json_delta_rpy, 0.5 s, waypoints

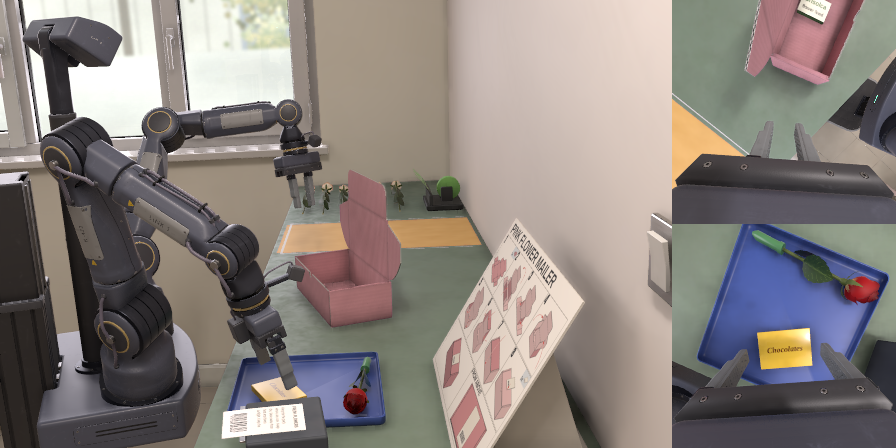R 284 -417 56, 26 6 -96, 20 -98 0, 103. L 495 245 183, 7 -20 -98, -94 -33 0, 30. Base. Camera 92 -1599 602, 25 94 -25, 96 -27 -5

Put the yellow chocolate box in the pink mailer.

{"right": {"position": {"x": -0.8, "y": -0.7, "z": -17.8}, "rotation": {"roll": -0.5, "pitch": 0.0, "yaw": 0.0}}, "left": {"position": {"x": -0.1, "y": 0.1, "z": 0.0}}, "base": {"forward": 0.1, "left": 0.0, "turn_left": 0.0}}
